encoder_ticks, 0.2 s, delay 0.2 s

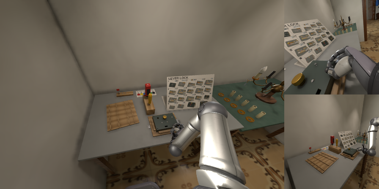R joints 98 36 8 117 7 96 67, 445 -324 884, 94 0 -34, 0 -100 0, 0, tips 15 29 91, 16 45 92, 6 37 55, -8 35 49. Torso joints 834. Base. Camera 132 -16 1512, 72 -13 -68, -17 -98 0
3162,2455,2138,3378,2129,3137,2813,0,15,29,91,16,45,92,6,37,55,-8,35,49,834,0,0,2048

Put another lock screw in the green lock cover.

3128,2459,2152,3359,2103,3177,2856,0,15,32,90,16,42,91,6,37,56,-8,35,50,834,0,0,2048
